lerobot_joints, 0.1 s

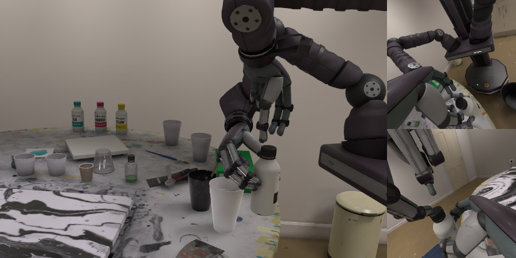R joints 21 51 52 108 -16 5 18, 573 137 197, -30 78 -55, 93 36 0, 44, tips 15 12 140, 23 70 140, 6 71 140, -10 36 58, -23 35 52. L joints 10 41 41 67 -9 102 -107, 572 141 296, 0 0 -100, 77 64 0, 50, tips 15 -10 140, 24 -74 141, 6 -74 140, -9 -32 70, -22 -32 63. Torso joints 485. Camera 916 749 484, -29 -92 -27, -96 29 4
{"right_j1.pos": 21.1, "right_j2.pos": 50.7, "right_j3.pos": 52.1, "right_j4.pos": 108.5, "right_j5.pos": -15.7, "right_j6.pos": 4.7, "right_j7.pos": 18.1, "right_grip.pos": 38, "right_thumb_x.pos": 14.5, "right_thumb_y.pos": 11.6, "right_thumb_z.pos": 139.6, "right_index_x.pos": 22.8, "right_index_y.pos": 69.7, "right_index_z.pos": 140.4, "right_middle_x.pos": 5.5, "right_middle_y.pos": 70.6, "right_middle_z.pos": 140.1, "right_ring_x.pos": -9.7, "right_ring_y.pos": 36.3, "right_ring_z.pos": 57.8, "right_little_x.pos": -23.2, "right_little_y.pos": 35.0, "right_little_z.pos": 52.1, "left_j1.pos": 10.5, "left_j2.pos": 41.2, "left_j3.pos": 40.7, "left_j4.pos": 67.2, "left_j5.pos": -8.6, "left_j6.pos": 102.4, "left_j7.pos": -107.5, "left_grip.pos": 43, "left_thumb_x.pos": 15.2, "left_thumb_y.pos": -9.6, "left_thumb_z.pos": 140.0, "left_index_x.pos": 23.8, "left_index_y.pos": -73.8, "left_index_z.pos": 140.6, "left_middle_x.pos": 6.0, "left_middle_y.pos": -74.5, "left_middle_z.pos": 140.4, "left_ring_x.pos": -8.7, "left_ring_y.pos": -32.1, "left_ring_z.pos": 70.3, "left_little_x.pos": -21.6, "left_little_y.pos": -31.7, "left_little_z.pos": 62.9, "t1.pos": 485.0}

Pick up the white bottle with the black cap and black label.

{"right_j1.pos": 21.0, "right_j2.pos": 50.8, "right_j3.pos": 52.0, "right_j4.pos": 108.2, "right_j5.pos": -15.8, "right_j6.pos": 4.8, "right_j7.pos": 18.1, "right_grip.pos": 25, "right_thumb_x.pos": 18.1, "right_thumb_y.pos": 53.8, "right_thumb_z.pos": 127.6, "right_index_x.pos": 20.6, "right_index_y.pos": 46.8, "right_index_z.pos": 132.5, "right_middle_x.pos": 5.3, "right_middle_y.pos": 48.8, "right_middle_z.pos": 131.8, "right_ring_x.pos": -9.7, "right_ring_y.pos": 36.4, "right_ring_z.pos": 57.9, "right_little_x.pos": -23.3, "right_little_y.pos": 35.0, "right_little_z.pos": 52.0, "left_j1.pos": 11.0, "left_j2.pos": 41.4, "left_j3.pos": 40.3, "left_j4.pos": 69.0, "left_j5.pos": -8.8, "left_j6.pos": 100.6, "left_j7.pos": -108.1, "left_grip.pos": 36, "left_thumb_x.pos": 15.2, "left_thumb_y.pos": -13.6, "left_thumb_z.pos": 140.0, "left_index_x.pos": 23.8, "left_index_y.pos": -72.8, "left_index_z.pos": 140.6, "left_middle_x.pos": 6.0, "left_middle_y.pos": -73.5, "left_middle_z.pos": 140.3, "left_ring_x.pos": -8.7, "left_ring_y.pos": -32.1, "left_ring_z.pos": 69.3, "left_little_x.pos": -22.6, "left_little_y.pos": -31.6, "left_little_z.pos": 62.9, "t1.pos": 485.0}
